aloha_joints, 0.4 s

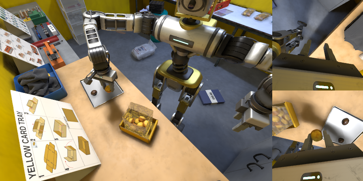R joints 102 51 -99 108 -83 88 42, 426 -211 168, 0 0 -100, 25 -97 0, 36. L joints 137 89 -119 132 -78 103 -37, 287 341 212, 0 0 -100, 99 16 0, 44. Torso joints 490. Base. Camera 669 180 689, -47 -40 -79, -60 80 -4
[2.389, 1.561, -2.077, 2.298, -1.354, 1.798, -0.649, 0.40, 1.779, 0.883, -1.724, 1.883, -1.445, 1.541, 0.733, 0.33, 0.490, 0.000, 0.000, 0.000]

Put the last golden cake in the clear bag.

[2.390, 1.560, -2.076, 2.296, -1.351, 1.800, -0.649, 0.40, 1.799, 0.593, -1.678, 1.756, -1.378, 1.561, 0.955, 0.33, 0.489, 0.000, 0.000, 0.000]
